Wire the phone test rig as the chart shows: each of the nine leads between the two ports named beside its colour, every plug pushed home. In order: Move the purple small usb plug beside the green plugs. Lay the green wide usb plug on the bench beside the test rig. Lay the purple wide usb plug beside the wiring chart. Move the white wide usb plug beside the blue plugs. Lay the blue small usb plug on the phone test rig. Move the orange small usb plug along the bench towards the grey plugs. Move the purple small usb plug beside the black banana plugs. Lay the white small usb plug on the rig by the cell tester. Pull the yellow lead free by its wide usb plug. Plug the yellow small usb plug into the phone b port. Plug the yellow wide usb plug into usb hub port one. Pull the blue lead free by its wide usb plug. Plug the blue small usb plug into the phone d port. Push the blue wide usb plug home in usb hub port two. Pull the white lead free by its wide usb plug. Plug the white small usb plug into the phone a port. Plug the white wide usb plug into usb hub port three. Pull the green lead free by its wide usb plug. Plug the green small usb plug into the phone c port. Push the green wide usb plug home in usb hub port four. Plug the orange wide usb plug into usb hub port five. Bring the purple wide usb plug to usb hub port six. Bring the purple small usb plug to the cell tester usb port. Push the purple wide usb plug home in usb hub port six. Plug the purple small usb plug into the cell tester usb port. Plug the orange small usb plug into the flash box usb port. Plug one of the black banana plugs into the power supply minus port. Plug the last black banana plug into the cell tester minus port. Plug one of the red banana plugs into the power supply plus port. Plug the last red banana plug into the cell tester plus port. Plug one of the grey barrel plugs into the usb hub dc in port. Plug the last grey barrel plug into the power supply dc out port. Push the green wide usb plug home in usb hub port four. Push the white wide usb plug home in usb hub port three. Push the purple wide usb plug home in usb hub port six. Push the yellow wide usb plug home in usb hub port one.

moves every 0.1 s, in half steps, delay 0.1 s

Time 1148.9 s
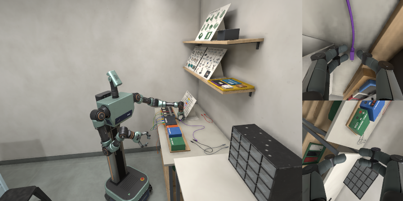C521 R479692520577557527536425556024t500479630i512520631m488520631e389716535 L575740690502597525404509475018t500517645i512481647m488483646e496676690

L499502498499496498500t500495500i500506500m500504500
L500504500499492498500t500495500i500506500m500504500
Lt500495500i500506500m500504500
Lt500495500i500506500m500504500
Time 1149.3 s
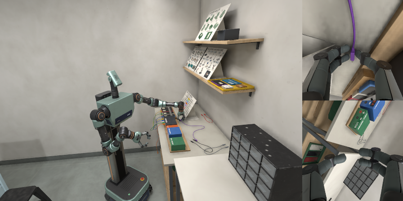C521 R479691520577557527536425556024t500479630i512520631m488520631e389716535 L575740689502597524404509473010t500513645i512486647m488487646e496677690

Lt500495500i500506500m500504500
L494506499501500502500t500501500i500507499m500499500
Lt500496498i500504498m500503499
Lt500491496i500508497m500507498
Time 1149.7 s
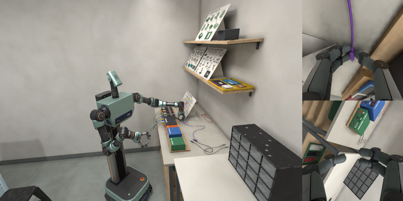C521 R479692520577557527536425556024t500479630i512520631m488520631e389716535 L576740689503597525405510472006t500511646i512488648m488488647e496677690

Lt500487495i500510496m500510497
Lt500488495m500510496
hold
Lt500488494i500511496m500510496
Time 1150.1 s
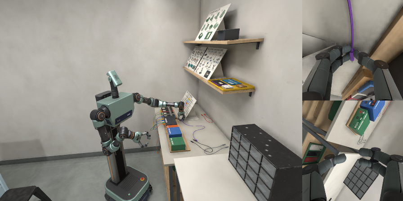C521 R479692520577557527536425556024t500479630i512520631m488520631e389716535 L576740689503597525405510472003t500509645i512489647m488488647e496677689

Lt500482491i500516494m500515494
Lt500481490i500517493m500516493
hold
hold
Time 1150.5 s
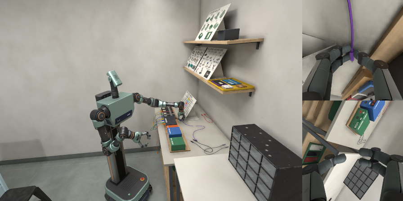C521 R479692520577557527536425556024t500479630i512520631m488520631e389716535 L576740689503597525405510472002t500508645i512489647m488489647e496677689

hold
L494504499
L494502499
R497498500503502500500 L494500499
L494496499
R499500498504502499500 L496492501
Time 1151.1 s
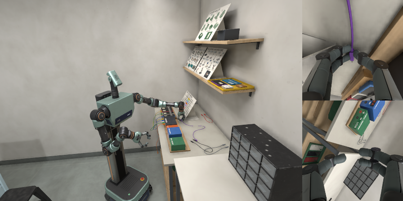C521 R479692520577557527536425555024t500479630i512520631m488520631e389716535 L576740689502597525405510472002t500508645i512489647m488489647e496677689

R499500498506502501500 L496486501t500484492i500514494m500514494
R496500498506502501500 L496480501t500487493i500512495m500512495
R496498498506504501500 L496476498
R497498500507504499500 L496470495
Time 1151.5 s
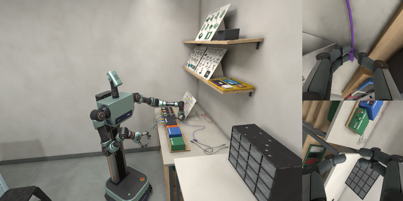C521 R479692520578557528537423552024t500479630i512520631m488520631e388716534 L575738689502597525404509472002t500509645i512490647m488489647e496676690

R497498500507504499500 L498462491502500499500
R497500497508504501500 L499452483505502496500
R497500497510504502500 L498444473508504491500
R497498497511506501500 L496434470514508486500
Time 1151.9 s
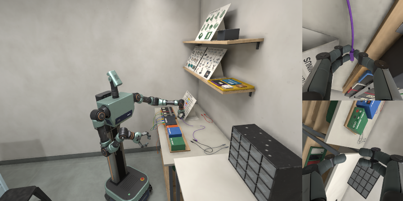C521 R479692520578555528539421547024t500479630i512520631m488520631e386716533 L575731687503596526404511473003t500509645i512490647m488489647e496673692

R496498498510506499500 L494428468519510479500
R497498500510506499500 L493428470524512475500
R497500500511504501500 L493432472525512474500
R497500497511504501500 L492436475525512474500
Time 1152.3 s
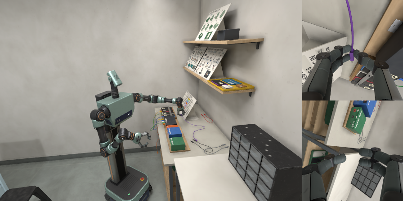C521 R479692520579554529542418539024t500479630i512520631m488520631e385716532 L575717681518591538405527482003t500509645i512490647m488489647e495666698

R497500497511506501500 L494440477525512474500
R496500498511506501500 L494440477525512474500
R497498500511506501500 L492438478525512474500
R497498497511506501500 L494434477524512472500
